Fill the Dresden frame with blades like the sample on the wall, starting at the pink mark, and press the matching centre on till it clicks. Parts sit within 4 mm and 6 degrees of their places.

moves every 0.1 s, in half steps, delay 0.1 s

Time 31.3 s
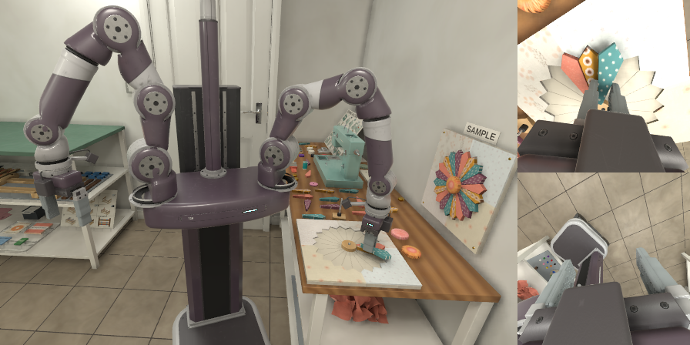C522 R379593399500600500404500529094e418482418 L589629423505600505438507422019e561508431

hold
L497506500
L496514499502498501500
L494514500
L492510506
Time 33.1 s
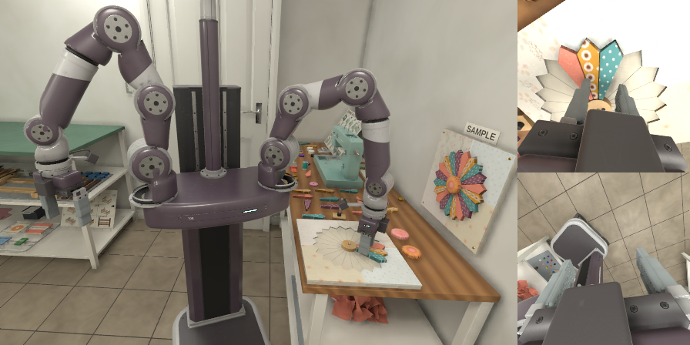C522 R379593399500600500404500529094e418482418 L587626425505600506441507420040e559505432

L521420537497476500500
L534434561497458500500
L545458586497444500500
L549482606498434499500
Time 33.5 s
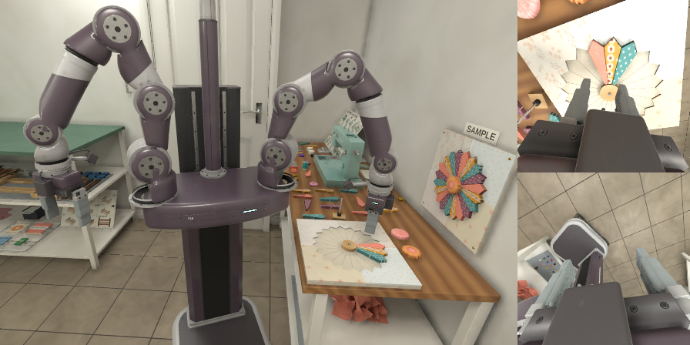C522 R379593399500600500404500529094e418482418 L593613435504600504460505408040e554497443

L541496615498430499500
L530500621498428499500
L516500625498426499500
L499500626498426499500
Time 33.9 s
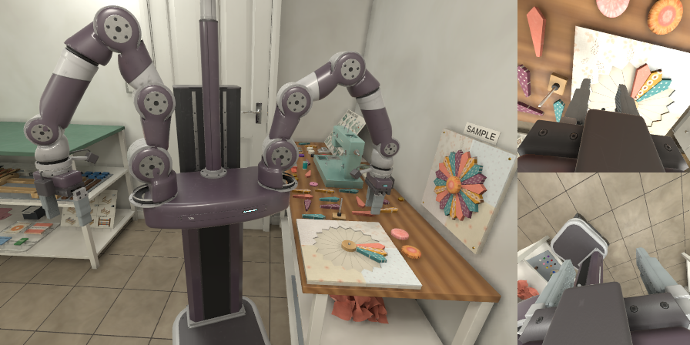C522 R379593399500600500404500529094e418482418 L601612460502600502512502401040e558499456

L485498624498428499500
L471498623500426500500
L458500619502426501500
L446500615500426503500
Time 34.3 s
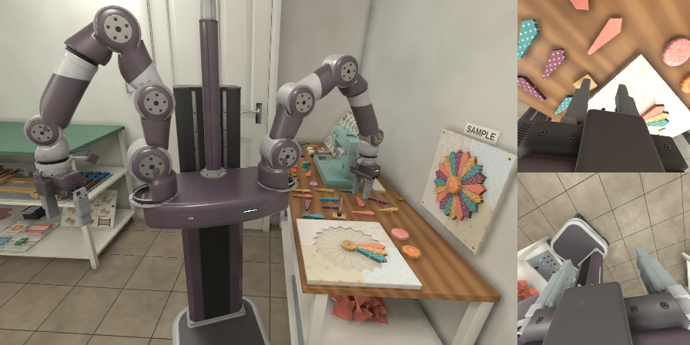C522 R379593399500600500404500529094e418482418 L597611488501600501563500422040e556500471

L441500602499432502500
L440500585502438501500
L450500565503452503500
L465498541502468501500
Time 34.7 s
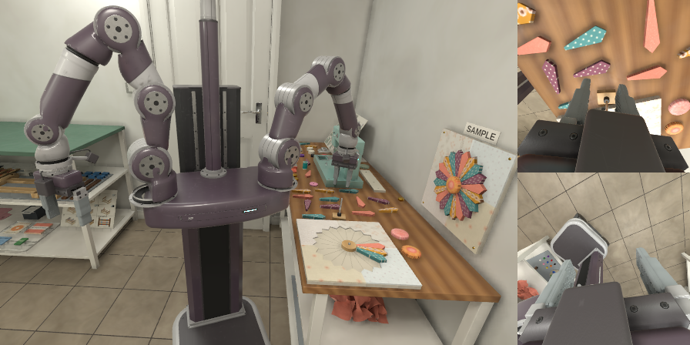C522 R379593399500600500404500529094e418482418 L585612509500600499592500461040e550501481

L479498521502482501500
hold
L499500502
hold
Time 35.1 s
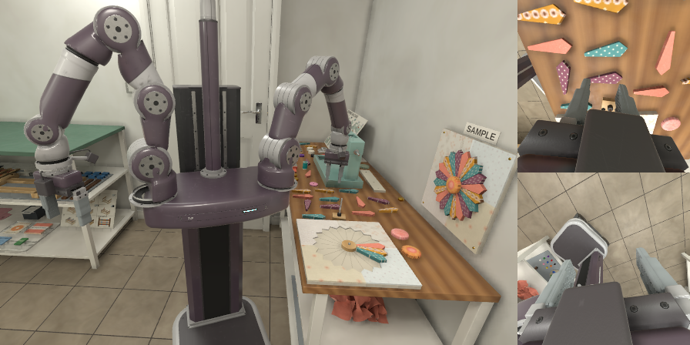C522 R379593399500600500404500529094e418482418 L581611513500600500596500472040e549501482

hold
B497501500
B489503500
B478506500
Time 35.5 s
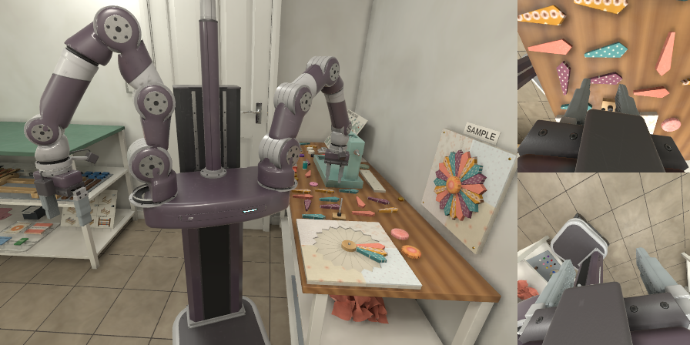C522 R379593399500600500404500529094e418482420 L581611514499600500596501472040e549501484

B467509500
B458511500
B449513500
B444515500
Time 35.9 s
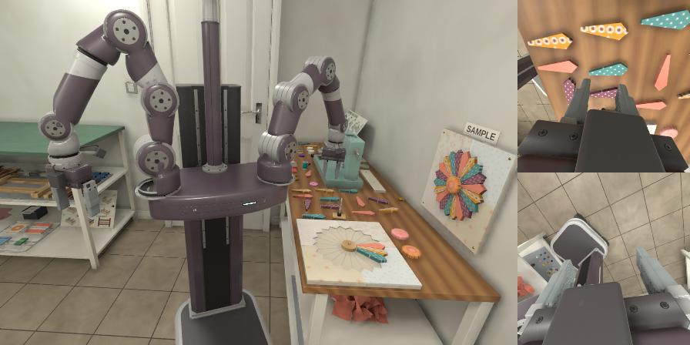C522 R378593416500600500404500529094e418482438 L581612530499600500596501472040e548501503

B440516499
B439517499
B440516500
B443515500
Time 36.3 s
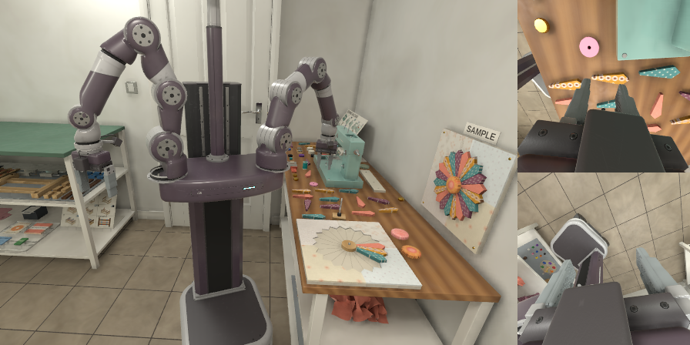C522 R377593444500600500404500529094e416482466 L580612558499600500596500471040e547501530

B448514500
B455512500
B464509500
B475507500
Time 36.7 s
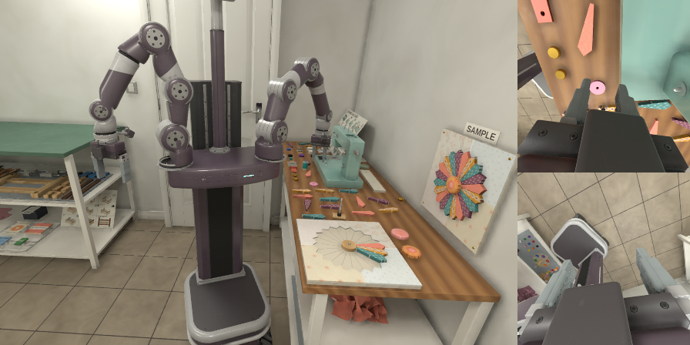C522 R376593467500600499404500529094e415482487 L579612581499600500596500471040e546501551

B487504500
B494502501
B491504507
B481509515
